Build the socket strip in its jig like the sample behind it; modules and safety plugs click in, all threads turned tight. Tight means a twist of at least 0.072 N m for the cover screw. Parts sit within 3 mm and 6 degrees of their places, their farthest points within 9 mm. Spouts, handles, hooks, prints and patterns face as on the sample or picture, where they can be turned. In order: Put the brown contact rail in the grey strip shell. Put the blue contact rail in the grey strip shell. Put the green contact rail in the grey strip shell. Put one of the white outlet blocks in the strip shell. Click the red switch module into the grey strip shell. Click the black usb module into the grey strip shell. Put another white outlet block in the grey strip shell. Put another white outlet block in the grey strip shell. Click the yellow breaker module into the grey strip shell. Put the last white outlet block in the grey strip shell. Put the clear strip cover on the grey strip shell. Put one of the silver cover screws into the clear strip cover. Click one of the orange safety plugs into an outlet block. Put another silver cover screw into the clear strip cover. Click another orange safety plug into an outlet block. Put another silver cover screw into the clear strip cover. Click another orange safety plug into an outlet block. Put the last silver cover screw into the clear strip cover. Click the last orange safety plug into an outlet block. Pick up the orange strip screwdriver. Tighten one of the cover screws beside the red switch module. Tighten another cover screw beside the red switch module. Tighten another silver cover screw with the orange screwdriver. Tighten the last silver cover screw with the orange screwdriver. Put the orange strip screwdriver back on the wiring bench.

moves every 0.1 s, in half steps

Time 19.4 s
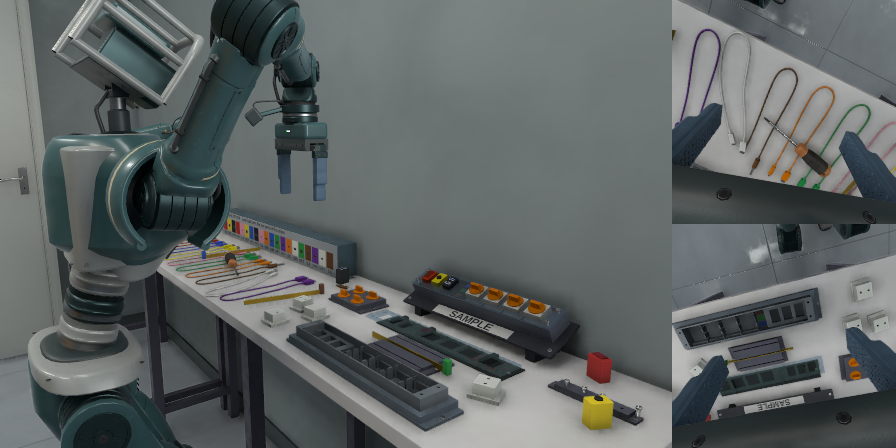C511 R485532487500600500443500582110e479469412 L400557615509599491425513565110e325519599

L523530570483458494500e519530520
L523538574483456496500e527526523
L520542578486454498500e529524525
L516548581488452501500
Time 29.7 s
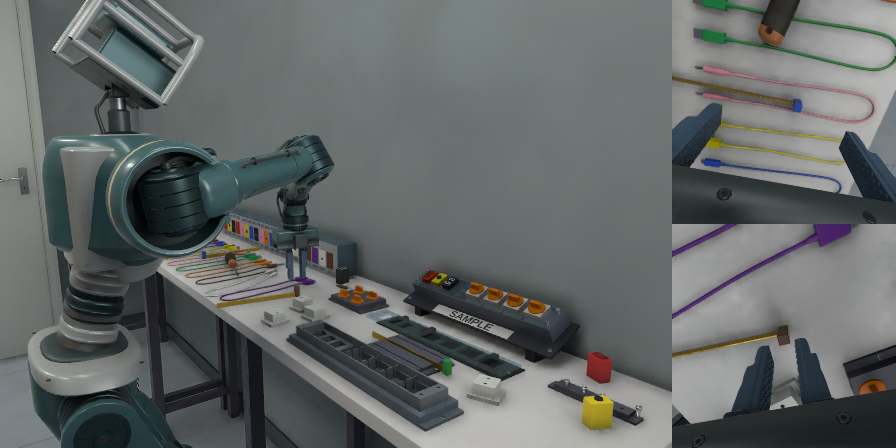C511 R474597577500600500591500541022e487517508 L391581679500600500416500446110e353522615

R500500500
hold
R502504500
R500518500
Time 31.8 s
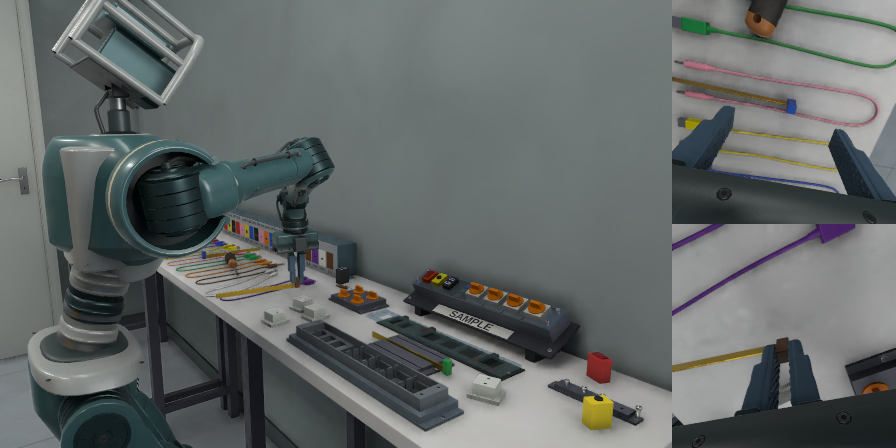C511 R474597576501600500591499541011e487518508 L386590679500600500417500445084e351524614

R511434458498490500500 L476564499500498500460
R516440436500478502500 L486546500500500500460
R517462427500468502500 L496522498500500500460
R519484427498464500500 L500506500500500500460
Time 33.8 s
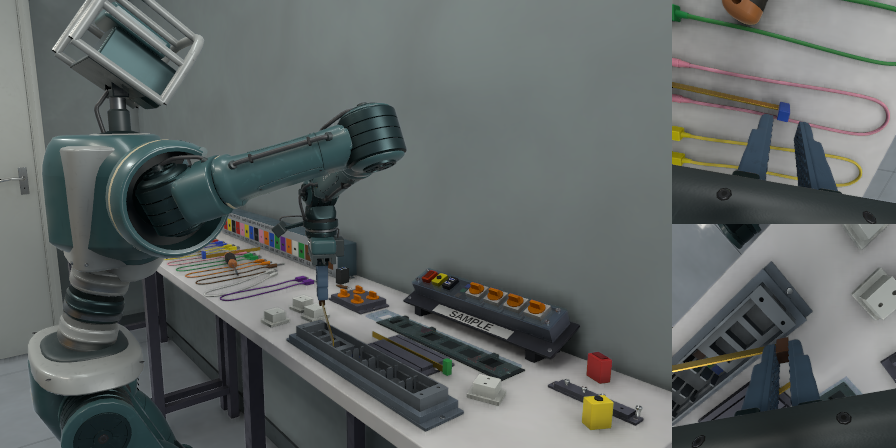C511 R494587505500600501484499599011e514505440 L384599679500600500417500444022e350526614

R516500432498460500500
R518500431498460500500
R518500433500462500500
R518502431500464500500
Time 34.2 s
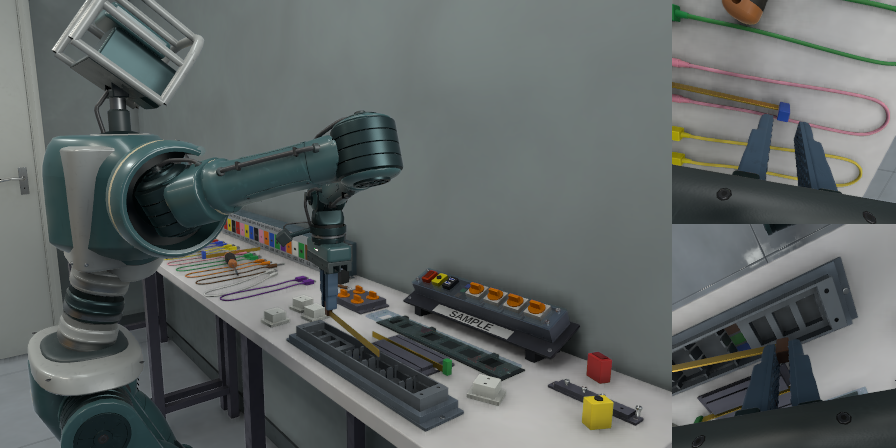C511 R498587491500600501457499590011e511508423 L384599679500600500417500444022e350526614

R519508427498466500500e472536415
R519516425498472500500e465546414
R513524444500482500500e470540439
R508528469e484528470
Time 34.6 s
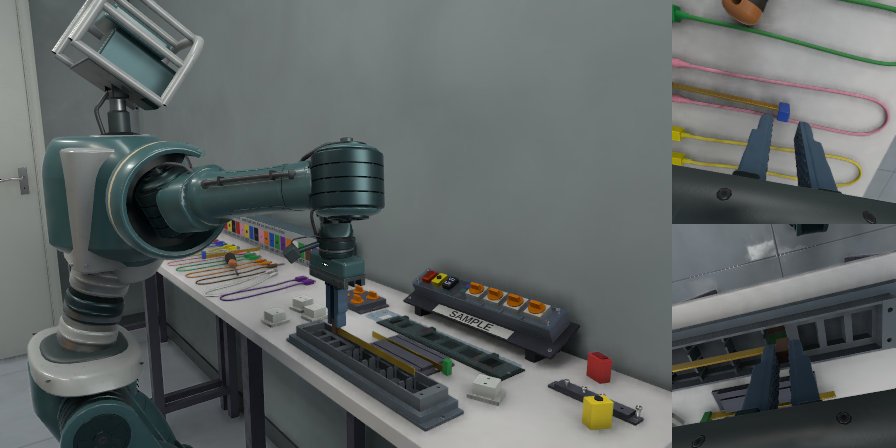C511 R501591478500600501442499581011e505517405 L384598678500600500417500444022e350527614

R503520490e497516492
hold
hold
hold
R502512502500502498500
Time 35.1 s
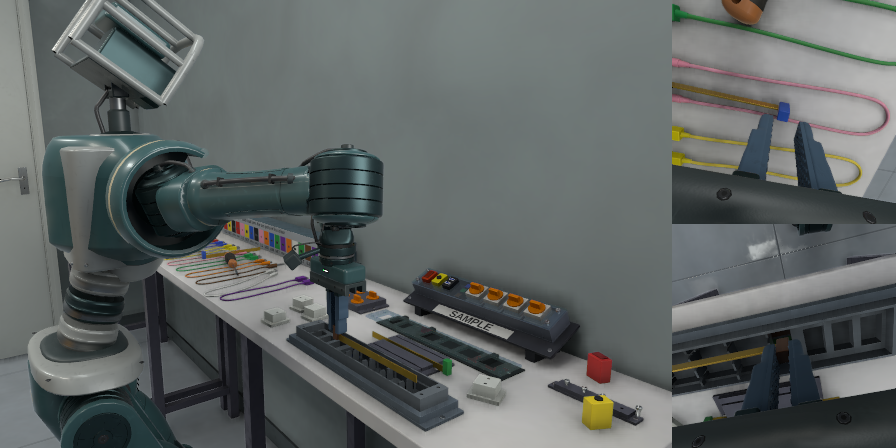C511 R501593477500600500442500581011e505519404 L384599679500600500417500444022e350526614

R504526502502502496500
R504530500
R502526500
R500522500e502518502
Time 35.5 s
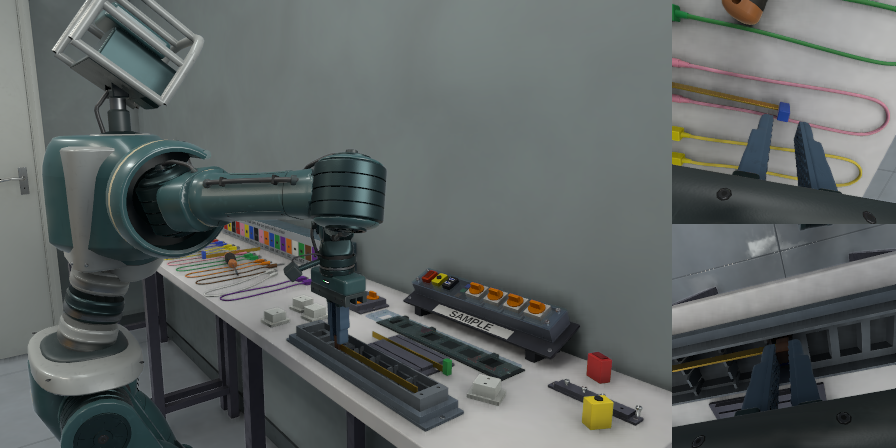C511 R502598477502600501443500582011e505520405 L384599679500600500417500444022e350526614

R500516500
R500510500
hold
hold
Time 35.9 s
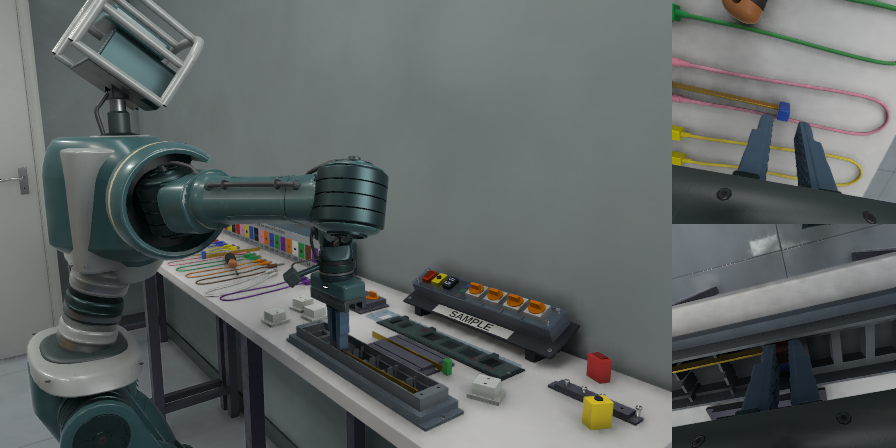C511 R502600477502600500443501582011e506522406 L384599679500600500417500444022e350527614

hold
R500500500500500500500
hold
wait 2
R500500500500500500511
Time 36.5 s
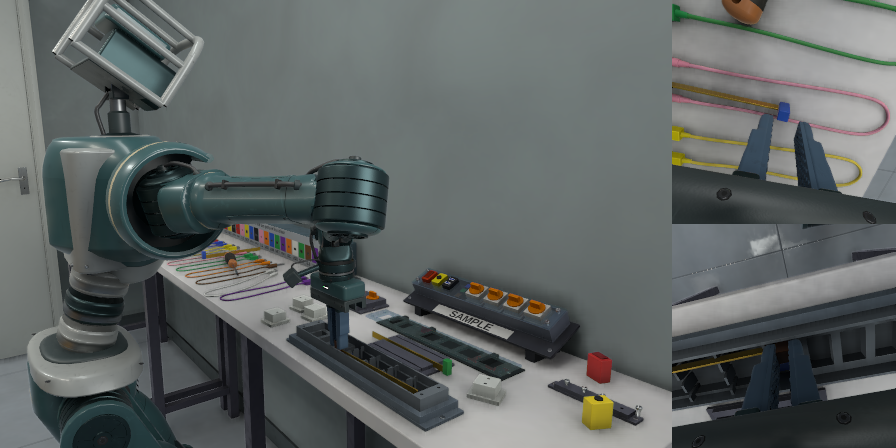C511 R502600477503600500443502582011e506522406 L384599679500600500417500444022e350527614

hold
hold
hold
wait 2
R500494500
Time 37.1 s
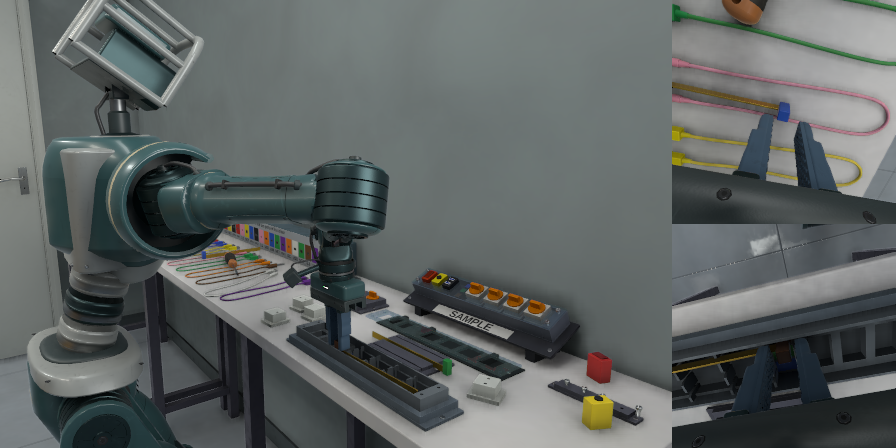C511 R502600477503600500443502582022e506522406 L384599679500600500417500444022e350527614

R500482500502500502500
R507474489
R522478469
R540486449
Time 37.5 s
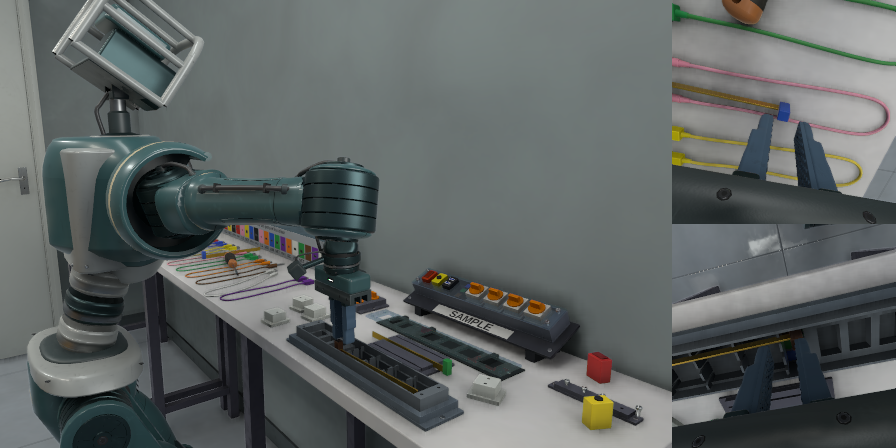C511 R505596473502600501443500582022e503522401 L384599679500600500417500444022e350527614

R552494431498500502500
R555500425
R554504429
R543512442498500500500
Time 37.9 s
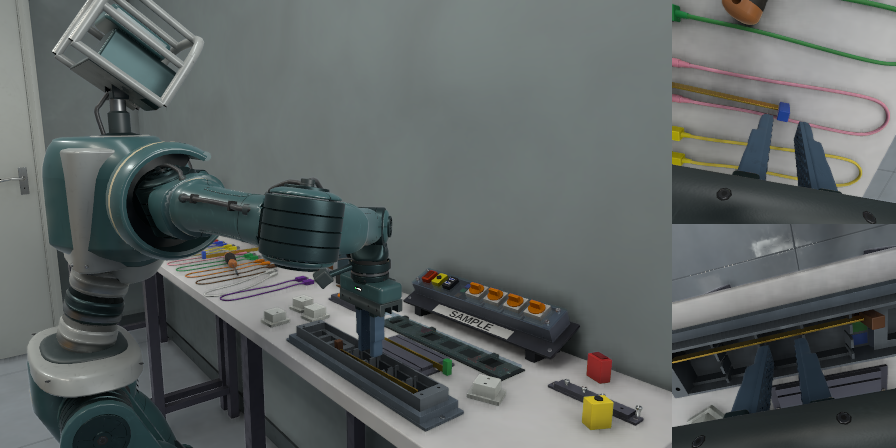C511 R516596458500600501443500582022e492527389 L384599679500600500417500444022e350527614

R524528469
R509538491
R502534500
R500526500
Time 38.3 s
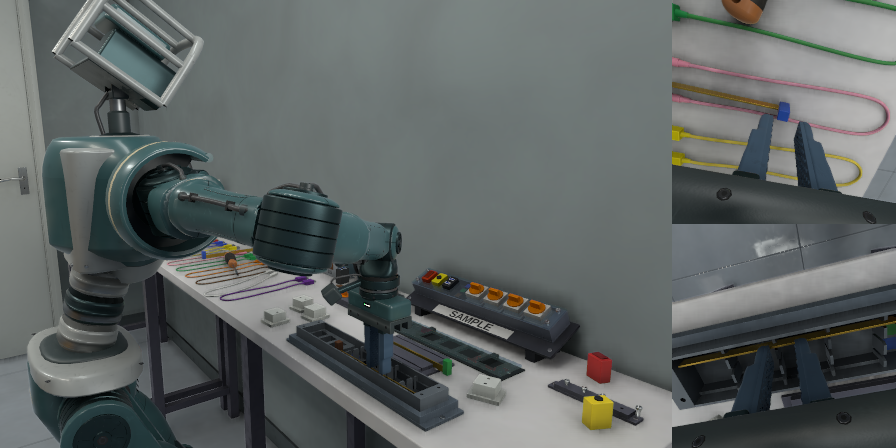C511 R519602456500600500443501582022e491528388 L384599679500600500417500444022e350527614

R500526500
R500522500
R500514500
R500508500
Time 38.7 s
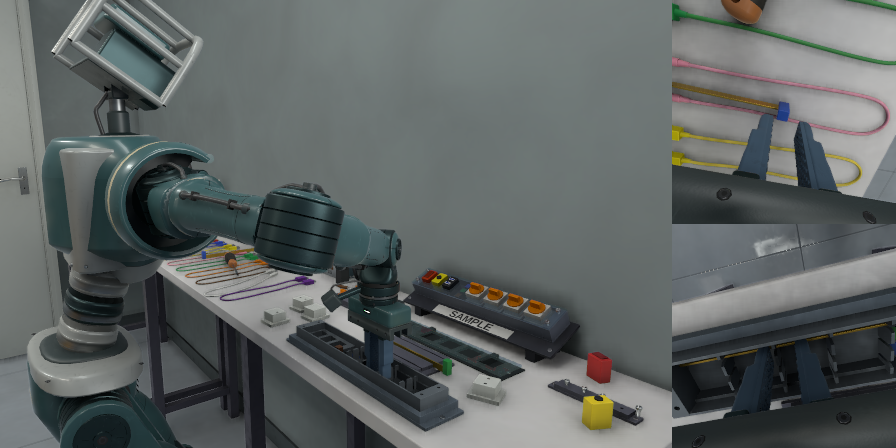C511 R519604455501600500443500582022e492528389 L384599679500600500417500444022e350527614

R500502500
R500498500
R500496500
hold
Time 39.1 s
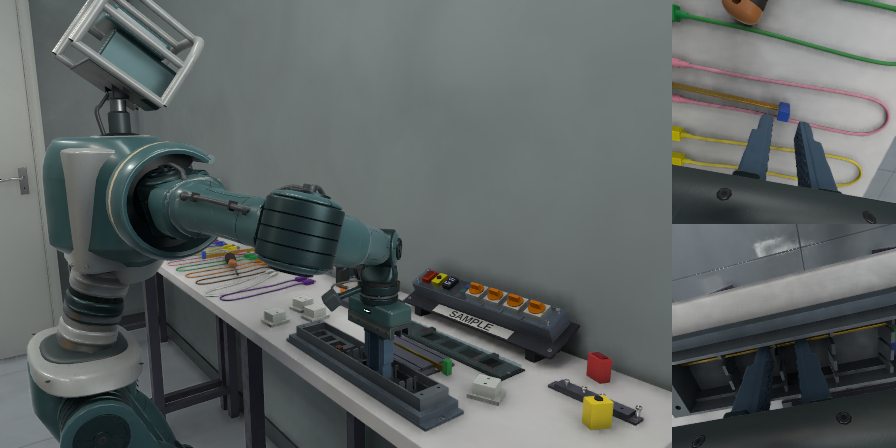C511 R519604455500600500443500582022e492528389 L384599679500600500417500444022e350527614

hold
hold
L500518500
L500534500
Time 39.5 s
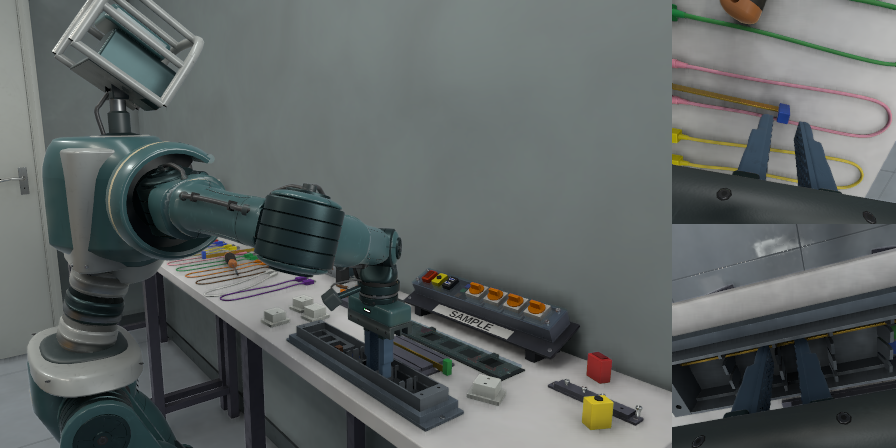C511 R519604455500600500443500582022e492528389 L384601679500600500417500444022e350527614

L500540500
L500534500
L500522500
hold
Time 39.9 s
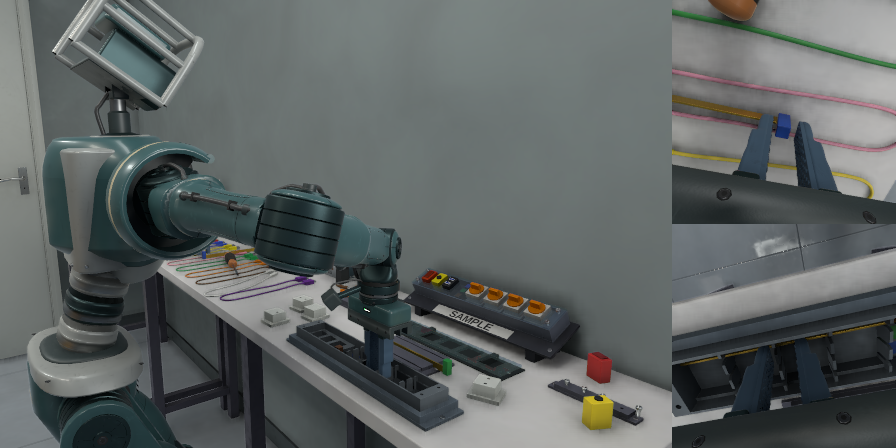C511 R519604455500600500443500582022e492528389 L384607679500600500417500444022e352529615

hold
hold
L500500500500498500478
hold
L500500500500500500500
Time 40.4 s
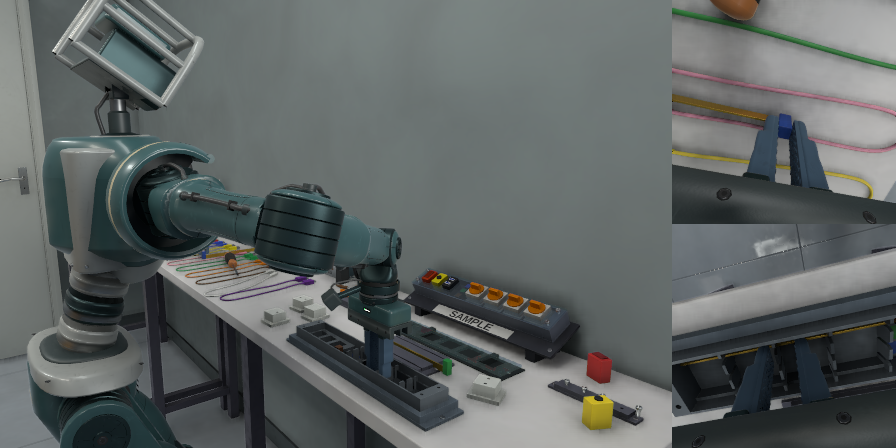C511 R519604455500600500443500582022e492528389 L384607679500600500417500444012e352529615

hold
hold
hold
R500488500 L500484500
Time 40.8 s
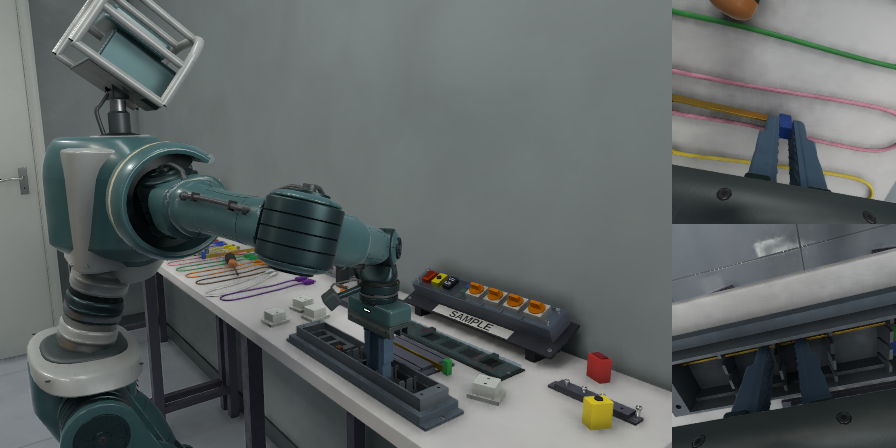C511 R519604455500600500443501582022e492528389 L384607679500600500417500444011e352529615

R500474500 L500466498
R502458504 L501448494
R509452509 L506436485
R528452529 L518428466500504500500
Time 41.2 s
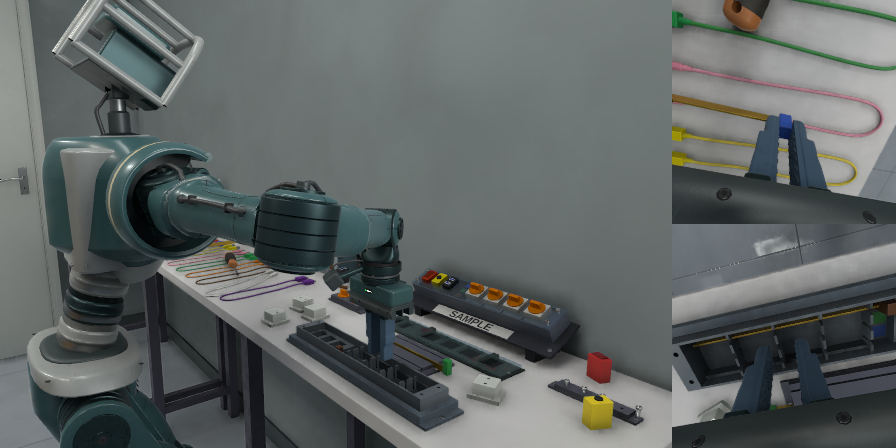C511 R520595457500600500443500582022e491528388 L385595676500600500417500444011e348527613

R546458549 L530432444500508502500
R558466564 L541454425500516502500
R561476569 L550478411500524500500
R559482567e551472570 L553494405500528500500
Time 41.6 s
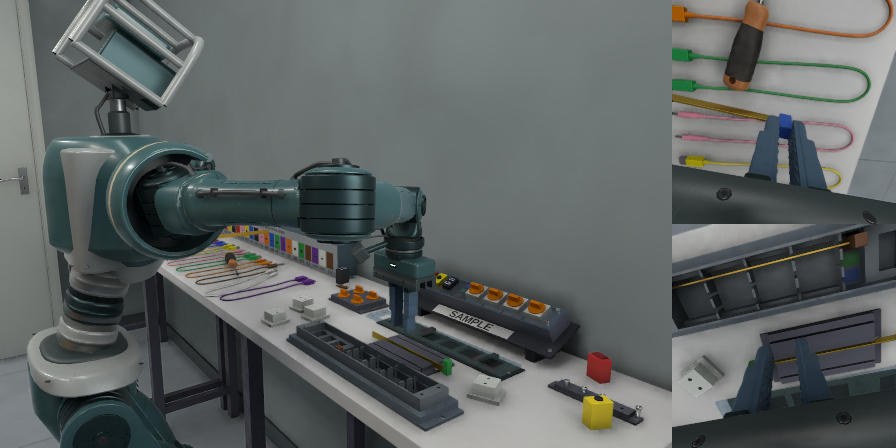C511 R532588471500600500443500582022e502523400 L395587660500600501410500456011e340526610

R553486558e540474564 L555500405498530500500
R539490542 L555502405498532500500
R525494527 L555502403498532500500
R512496515 L555500403500532500500
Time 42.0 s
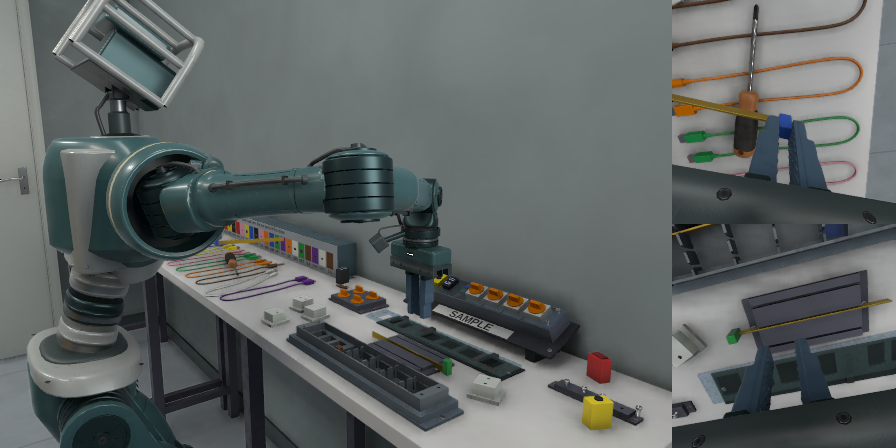C511 R539586479500600500443500582022e508519411 L406587640499600501403499477011e339527609

L555500403500532500500
R502500500 L555502405498532500500e525488509
R502500498500498500500 L555502405498532500500e534482514
L555500405500532498500e542482515
